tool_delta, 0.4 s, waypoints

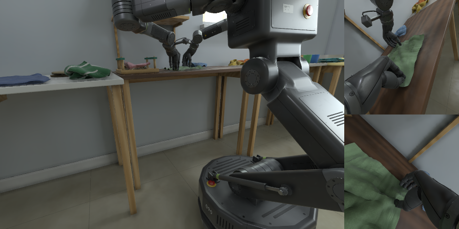R 115 50 1309, 0 100 -1, -49 1 87, 44, tips 15 17 124, 21 76 125, 5 77 125, -13 77 122, -27 78 109. L 32 53 1083, 6 98 20, -30 21 -93, 0, tips 10 -45 123, 17 -50 125, 3 -52 125, -12 -47 122, -28 -49 109. Base. Camera 848, -1 32 95, 100 3 0

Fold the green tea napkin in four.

R500499475499500500501t500500500i500500501m500500500r500500501l500500501 L500494474500500500501t507483493i502513495m501506497r500500500l501500500 B500501500
